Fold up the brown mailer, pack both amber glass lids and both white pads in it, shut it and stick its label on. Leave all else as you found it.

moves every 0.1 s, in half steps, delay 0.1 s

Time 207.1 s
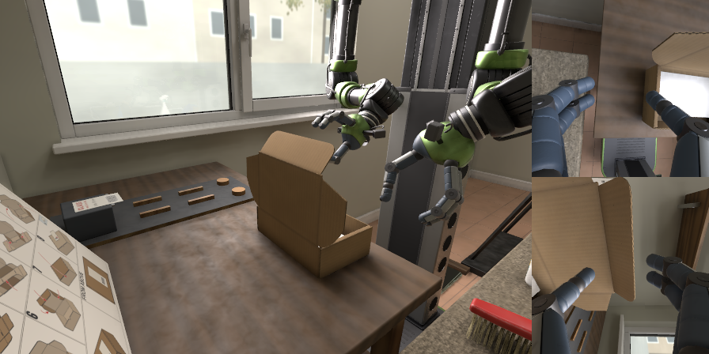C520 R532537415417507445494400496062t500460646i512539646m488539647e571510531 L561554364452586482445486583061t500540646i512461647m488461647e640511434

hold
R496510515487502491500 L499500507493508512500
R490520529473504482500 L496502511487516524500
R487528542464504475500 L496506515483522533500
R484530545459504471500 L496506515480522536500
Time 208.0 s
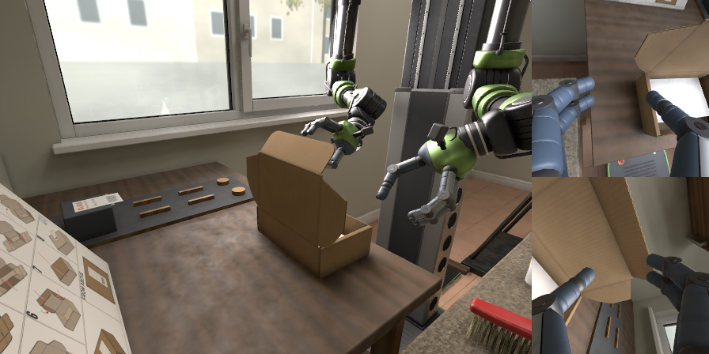C520 R529543425417509446473407526062t500460646i512539646m488539647e573507545 L559555367427566482465488593061t500540646i512461647m488461647e641510439

R484532545456504470500 L494508514479524539500
R484532545456504470500 L494508514479524539500
R483532546459504471500 L489508514479524539500
R483532544461502470500 L486510513481522538500
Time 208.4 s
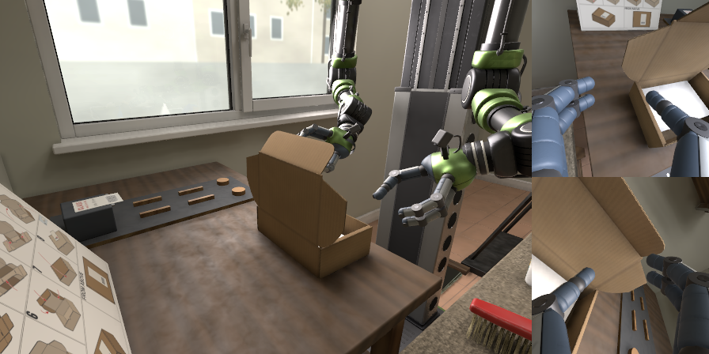C520 R526549431417510445460422548062t500460646i512539646m488539647e578504553 L557556369412546486481493598061t500540646i512461647m488461647e640510437

R485524534468500476500 L483508511486518531500
R485516525476498483500 L485506510492512524500
R486510518483498488500 L486504507494508519500
R487506515487498491500 L486506507496506515500
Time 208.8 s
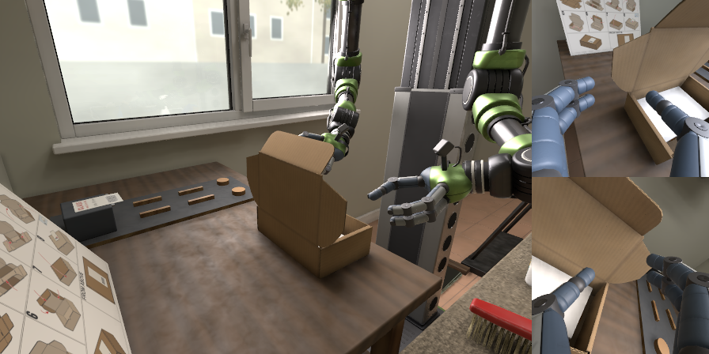C520 R523553437418512443450437559062t500460646i512539646m488539647e585503555 L554557371405530492491498600061t500540646i512461647m488461647e638511433

R487508515488498490500 L485504505495506513500
R489506514488496490500 L487504504495506513500
R485508514488494488500 L482504504496506515500
R481506511487492486500 L473506504497506517500
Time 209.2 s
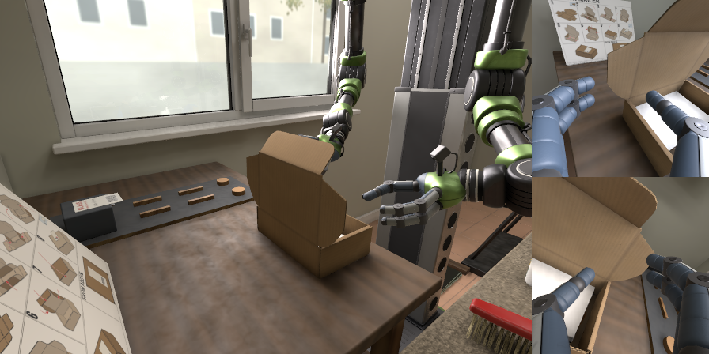C520 R521555439420513442446444562062t500460646i512539646m488539647e590502554 L552557372403522494494500600061t500540646i512461647m488461647e637511430

R478502511484490486500 L465506501498506519500
R478498509482488486500 L462506499498506519500
R471500510479482484500 L452506492498504514500
R461504512476476478500 L439502479500502509500
